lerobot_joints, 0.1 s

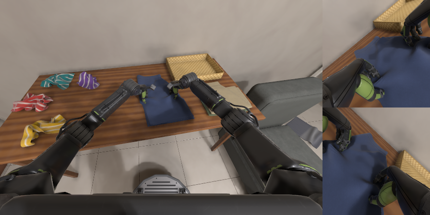R joints 57 13 -55 53 48 -52 8, 657 -78 778, -2 6 -100, 92 40 0, 43, tips 15 17 125, 21 67 126, 4 82 124, -13 59 122, -28 59 109. L joints 48 19 -51 73 28 -62 42, 626 105 778, 1 -12 -99, -100 3 -1, 36, tips 15 -13 124, 21 -59 125, 4 -69 125, -12 -65 122, -27 -70 110. Torso joints 389. Base. Head 0 52. Camera 97 0 1351, 62 0 -79, 0 -100 0
{"right_j1.pos": 57.2, "right_j2.pos": 13.4, "right_j3.pos": -54.6, "right_j4.pos": 53.4, "right_j5.pos": 47.8, "right_j6.pos": -52.3, "right_j7.pos": 8.1, "right_grip.pos": 44, "right_thumb_x.pos": 14.8, "right_thumb_y.pos": 16.8, "right_thumb_z.pos": 125.1, "right_index_x.pos": 21.1, "right_index_y.pos": 67.0, "right_index_z.pos": 125.9, "right_middle_x.pos": 4.1, "right_middle_y.pos": 81.8, "right_middle_z.pos": 124.5, "right_ring_x.pos": -12.7, "right_ring_y.pos": 58.8, "right_ring_z.pos": 122.1, "right_little_x.pos": -27.8, "right_little_y.pos": 59.1, "right_little_z.pos": 109.1, "left_j1.pos": 48.4, "left_j2.pos": 19.5, "left_j3.pos": -51.0, "left_j4.pos": 72.6, "left_j5.pos": 27.7, "left_j6.pos": -61.8, "left_j7.pos": 41.7, "left_grip.pos": 38, "left_thumb_x.pos": 14.9, "left_thumb_y.pos": -12.7, "left_thumb_z.pos": 124.4, "left_index_x.pos": 20.8, "left_index_y.pos": -59.4, "left_index_z.pos": 125.3, "left_middle_x.pos": 4.3, "left_middle_y.pos": -69.0, "left_middle_z.pos": 124.7, "left_ring_x.pos": -12.3, "left_ring_y.pos": -64.7, "left_ring_z.pos": 121.9, "left_little_x.pos": -27.5, "left_little_y.pos": -69.8, "left_little_z.pos": 109.6, "t1.pos": 388.6, "forward.pos": 0.0, "left.pos": 0.0, "turn_left.pos": 0.0, "pan.pos": 0.0, "tilt.pos": 51.9}

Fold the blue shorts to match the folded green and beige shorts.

{"right_j1.pos": 57.1, "right_j2.pos": 13.2, "right_j3.pos": -54.6, "right_j4.pos": 52.6, "right_j5.pos": 47.9, "right_j6.pos": -52.0, "right_j7.pos": 7.7, "right_grip.pos": 29, "right_thumb_x.pos": 14.8, "right_thumb_y.pos": 20.7, "right_thumb_z.pos": 125.0, "right_index_x.pos": 21.1, "right_index_y.pos": 65.0, "right_index_z.pos": 125.9, "right_middle_x.pos": 4.0, "right_middle_y.pos": 83.4, "right_middle_z.pos": 124.9, "right_ring_x.pos": -12.6, "right_ring_y.pos": 55.8, "right_ring_z.pos": 122.1, "right_little_x.pos": -27.8, "right_little_y.pos": 55.7, "right_little_z.pos": 109.1, "left_j1.pos": 48.2, "left_j2.pos": 19.4, "left_j3.pos": -51.2, "left_j4.pos": 72.2, "left_j5.pos": 27.8, "left_j6.pos": -61.6, "left_j7.pos": 41.6, "left_grip.pos": 34, "left_thumb_x.pos": 14.9, "left_thumb_y.pos": -11.6, "left_thumb_z.pos": 124.4, "left_index_x.pos": 20.8, "left_index_y.pos": -54.4, "left_index_z.pos": 125.3, "left_middle_x.pos": 4.3, "left_middle_y.pos": -65.0, "left_middle_z.pos": 125.7, "left_ring_x.pos": -12.3, "left_ring_y.pos": -58.7, "left_ring_z.pos": 121.9, "left_little_x.pos": -27.5, "left_little_y.pos": -64.8, "left_little_z.pos": 109.6, "t1.pos": 388.3, "forward.pos": 0.0, "left.pos": 0.0, "turn_left.pos": 0.0, "pan.pos": 0.1, "tilt.pos": 51.8}
